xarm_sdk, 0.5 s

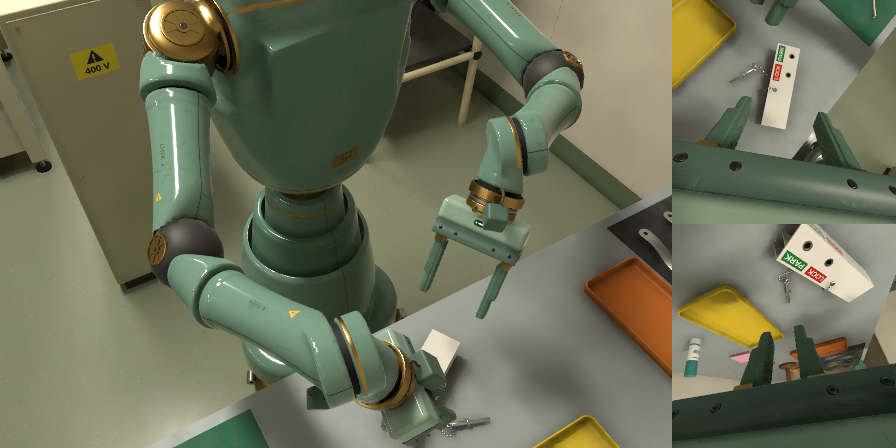R 644 -225 968, 19 55 -81, -94 34 0, 24. L 550 -115 992, 21 -53 -82, -92 -39 1, 70. Camera 827 -512 1645, -54 39 -75, 59 81 0
right.set_servo_cartesian([643.5, -225.2, 968.5, 179.8, 35.5, -109.7])
right.set_gripper_position(184)
left.set_servo_cartesian([549.7, -114.8, 992.1, 179.2, -35.0, -66.8])
left.set_gripper_position(540)

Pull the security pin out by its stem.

right.set_servo_cartesian([642.7, -228.7, 979.0, 179.5, 35.5, -109.7])
left.set_servo_cartesian([549.9, -114.8, 992.0, 179.2, -35.0, -66.8])
